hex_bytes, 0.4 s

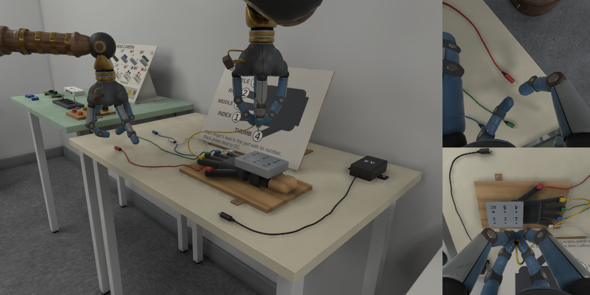R 93 208 823, 0 100 -1, 3 1 100, 5, tips 0 -12 178, 13 0 179, 0 13 179, -12 0 178. L -359 326 1065, 1 100 0, -70 0 -71, 21, tips 0 20 163, 140 0 163, 0 -21 163, -146 0 158. Base. Camera 373, 0 33 94, 100 0 0

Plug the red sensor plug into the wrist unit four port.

7FC7FC821800800800FFF8008008008028198048008008008008008008017FF81F800800800E38800800800800800800800800800800800800800800800
